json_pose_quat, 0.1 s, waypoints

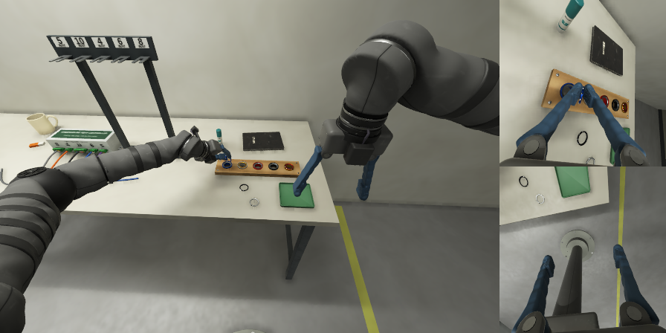R 388 -149 1100, 0 0 -100, 0 -100 0, 124. L 745 150 878, 63 -38 -68, 6 -85 53, 3. Camera 102 6 1431, 72 5 -69, 7 -100 0
{"right": {"position": [0.388, -0.149, 1.100], "rotation": [0.001, -1.000, 0.001, 0.000], "gripper": 0.124}, "left": {"position": [0.745, 0.150, 0.878], "rotation": [0.248, 0.909, 0.120, 0.314], "gripper": 0.003}}

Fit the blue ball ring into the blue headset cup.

{"left": {"position": [0.752, 0.152, 0.873], "rotation": [0.248, 0.908, 0.121, 0.314], "gripper": 0.000}}
